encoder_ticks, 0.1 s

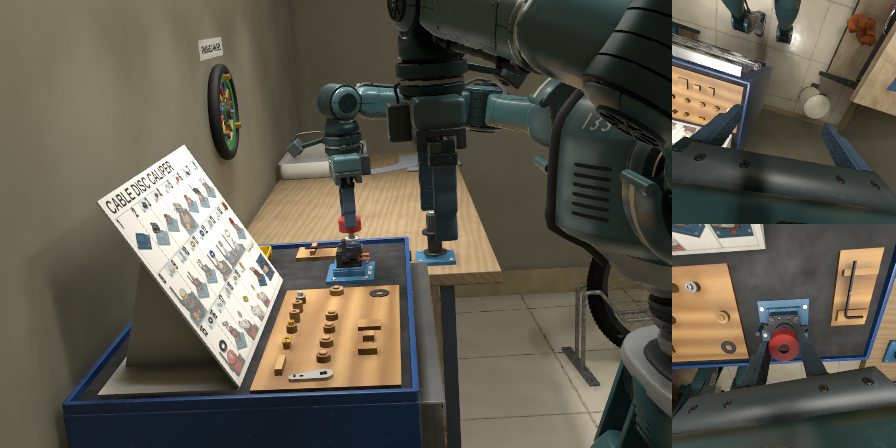R joints 86 77 -77 103 91 -99 -158, 414 -410 108, -1 0 -100, 9 -100 0, 39. L joints 133 50 -98 120 -54 98 -110, 326 183 263, 0 0 -100, 0 100 0, 110. Torso joints 459. Base. Camera 419 953 466, 1 -97 -26, -100 1 -8
3024,2918,1167,3225,3084,923,245,39,3556,2621,932,3408,1430,3167,796,110,459,0,0,2048

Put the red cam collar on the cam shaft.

3022,2919,1166,3226,3083,927,245,29,3556,2620,932,3408,1430,3167,796,110,459,0,0,2048
